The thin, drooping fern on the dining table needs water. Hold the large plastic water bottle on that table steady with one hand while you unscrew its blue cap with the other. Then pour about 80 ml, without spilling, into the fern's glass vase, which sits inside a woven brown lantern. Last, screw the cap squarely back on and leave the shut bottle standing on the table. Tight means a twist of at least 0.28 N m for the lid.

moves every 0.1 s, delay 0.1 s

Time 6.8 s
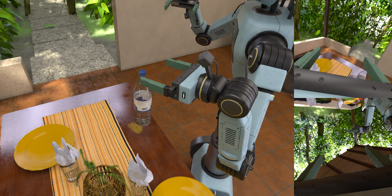C540 R535584485467508406594504467110e588642556 L504584371420507560560503580110e569653346

hold
R497502498502501499500 L498503505
R493505494504502497500 L496509512499501499500
R489509491507503494500 L492518517499502498500
R485512488510505492500 L489528520499503498500
R482515486512506491500 L488535523498503498500
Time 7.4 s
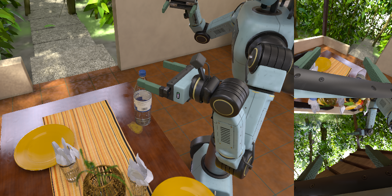C540 R531587482463520409593501463110e584637557 L501592378422509562563503578110e571657351

R481516484513506490500 L489540523498502498500
R481517484513506489500 L491542523499502498500
R482517485513506489500 L493543523499502498500
R482517485514506489500 L496543524499502498500
R482517486514506489500 L500542525499501498500
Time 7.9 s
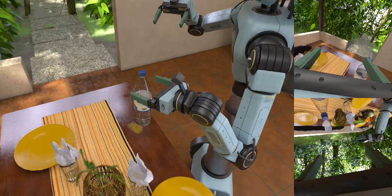C540 R520597473461550422587493452110e571625555 L496615391425514565566503575110e584666366

R483518486513507490500 L503541526499501498500
R484518487513507490500 L506541528499502498500e531508531
R484517487514506489500 L509540528499502498500e532505531
R484517487514506489460 L511538529499502498500
R485518488514506490460 L514536530
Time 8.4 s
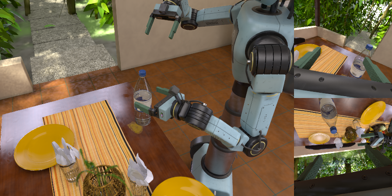C540 R511607466466575443579490439108e558613546 L500638407428517567568502573110e602670382

R486518488513506490460 L517535531499502498500
R486518489513507489466 L518535531498502498500
R486518489514507489500 L517536530499502498493
R486518489514506490500 L514537528499502498500e527492509
R487517489513506490500e488477473 L510540526498503497500e519494499
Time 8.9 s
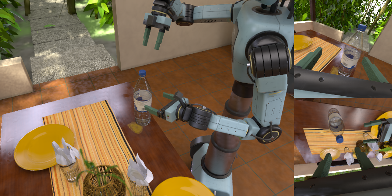C540 R503617460478592469569492428060e549603531 L509658424430521569570501571103e620666393

R488518489513506489500e489472474 L506543525499503497500e511496500
R488518490513506490500e491473470 L502544523499502498500e504498505
R489517492513506491500e493478467 L499542521499502498500e499500506
R490514493511505491500e495481467 L497537518499502498500e495502505
R492511494508504493500e497485472 L496529513e493502504
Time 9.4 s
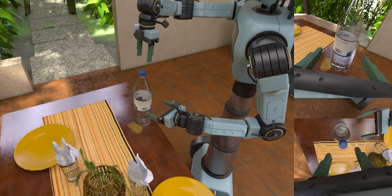C540 R497626455496600494559498420060e544590514 L510681436434525571573500568103e622666395

R495508495506503496500e499489479 L496521509e494502503
R497504498504502498500 L497512505e496501502
hold
R500500500
hold
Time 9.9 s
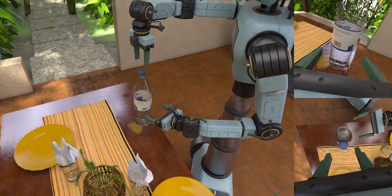C540 R495628454500600500557500418060e544587508 L509687439435525571574500568103e620666396

R500500500500500500497 L500500500
R500504500500504500500 L497503503
R501511500500510500497 L492506509e491503500
R502517500500514500500 L487509516e485505496
R502520500500516500497 L482509521500500500497e480506500
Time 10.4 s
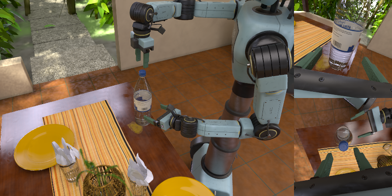C540 R496633454500600500545500411054e544590509 L505689443435526571574500568103e616667396

R501515500500522500500 L480508523e477505510
R501507500499531500497 L479506524500500500497
R500501500499538500500 L480504523
R500500500500543500500 L483501520500500499497
R500500500500545499500 L486500515e484502502
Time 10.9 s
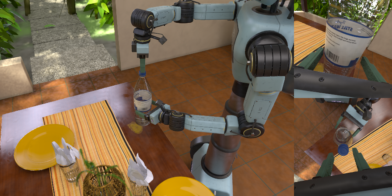C540 R496637454500600500486500401048e544593509 L495692455435526571574500567094e605669402

R500500500499546500500 L489500511500500500497e487502496
R500500500500546500500 L494501506e492502496
R501500500500546500497 L498500503500500500497
R501500500500546500500
R500500500499546500500 L502500501500501500497
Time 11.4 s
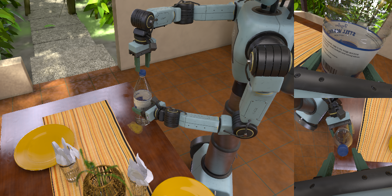C540 R496637454500600500415500448045e544594509 L491692458434526571574500568088e600670401

R500499500499541500500e499493501
R500499500500534500500 L501500501500500500497
R500500501500522500500
R500501500500509499500 L501500500500500499497
hold
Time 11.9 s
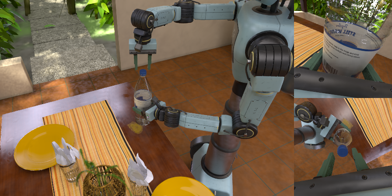C540 R496637454500600500400500497045e544593509 L492692458435526571574500568084e601670401

hold
R501500500 L501500500501500500497
R501504501
R501509502
R500511502
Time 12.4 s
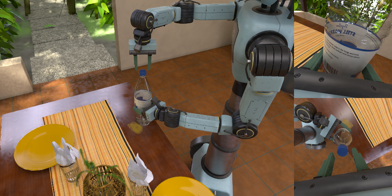C540 R496638454501600500400501497045e544594509 L492692458435526571574500568083e601670401

R500510501
R500508501
R500506500
R500503500
hold
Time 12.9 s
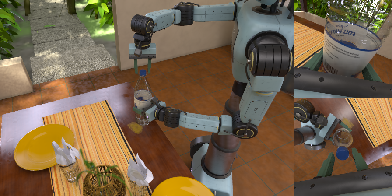C540 R496642454501600500400501497045e544596510 L492692458435526571574500568083e601670401

R500500500500500500480
hold
hold
hold
hold
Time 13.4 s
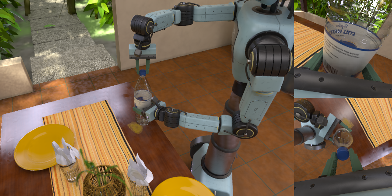C540 R496642454501600500400501497030e544596510 L492692458435526571574500568083e601670401

R501500500500500500493
R501500500500499500500
R500500500500493500504
R500500500500485500500
R500499500500475500500
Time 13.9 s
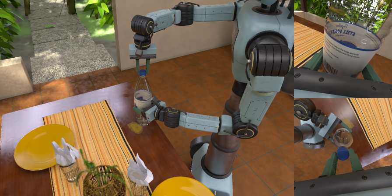C540 R496642454500600500401500489030e544596510 L492692458435526571574500568083e601670401

R500499500500467500500
R500499501500459500500
R500499500500453500500
R500499500500450500500
R500499500500449500500
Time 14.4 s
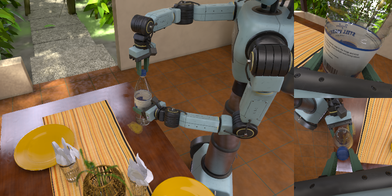C540 R496642454500600500441500419030e544594510 L492692458435526571574500568083e601670401

R501499500500449501500
R501499501500450501500
R500499501501450500500
R500499500501450500500
R500499500501449500500
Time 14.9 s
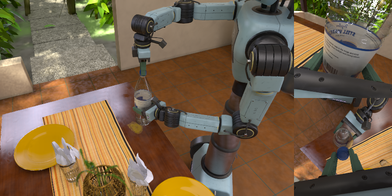C540 R496642454500600500533500406030e544592511 L492692458435526571574500568083e601670401

R500499501500449500500
R500499501500449500500
R500499501501450501500
R500499500501450501500
R500499500501449501500
